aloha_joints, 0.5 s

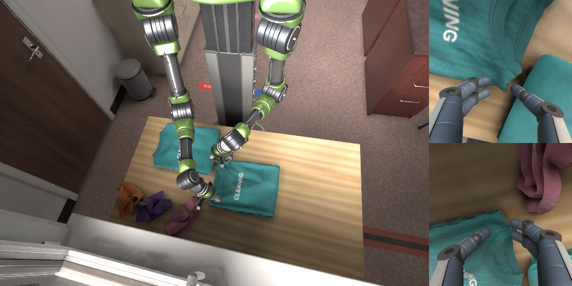R joints -19 20 75 35 -76 116, 576 16 838, 0 0 -100, -17 -99 0, 33, tips 0 -25 145, 12 25 147, -12 25 147. L joints -24 -13 114 31 -75 128, 368 30 836, 0 0 -100, 25 -97 0, 33, tips 0 26 145, 12 -25 147, -12 -25 146. Torso joints 665. Base. Camera 822 232 2022, -41 -20 -89, -22 97 -11
[-0.424, -0.231, 1.989, 0.548, -1.313, 2.226, 0.26, 0.000, 0.026, 0.145, 0.012, -0.025, 0.147, -0.012, -0.025, 0.146, -0.333, 0.353, 1.308, 0.619, -1.328, 2.022, 0.26, 0.000, -0.025, 0.145, 0.012, 0.025, 0.147, -0.012, 0.025, 0.147, 0.665, 0.000, 0.000, 0.000]

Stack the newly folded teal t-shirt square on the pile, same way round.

[-0.177, -0.271, 2.107, 0.622, -1.516, 2.067, 0.27, 0.000, 0.026, 0.145, 0.012, -0.025, 0.147, -0.012, -0.025, 0.146, -0.484, 0.453, 1.239, 0.564, -1.269, 2.168, 0.27, 0.000, -0.026, 0.145, 0.012, 0.025, 0.147, -0.012, 0.025, 0.147, 0.665, 0.000, 0.000, 0.000]
